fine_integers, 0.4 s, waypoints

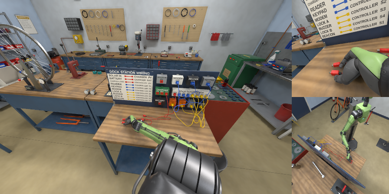R 543 -484 13, 72 24 -65, 34 -94 3, 15, tips 17 26 124, 15 69 125, 6 44 74, -10 40 66. Base. Head -60 36. Camera 93 -76 702, 41 -70 -58, -86 -50 0
54345,-48418,1283,-27051,-5005,-12589,1546,1672,2583,12439,1518,6883,12530,617,4376,7398,-978,4001,6616,0,0,0,-10440,6199

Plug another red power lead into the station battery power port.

55214,-47741,1095,-27075,-5007,-12547,1603,1201,2460,12413,1505,6854,12525,607,4394,7420,-974,4001,6561,4,0,2,-10434,6199
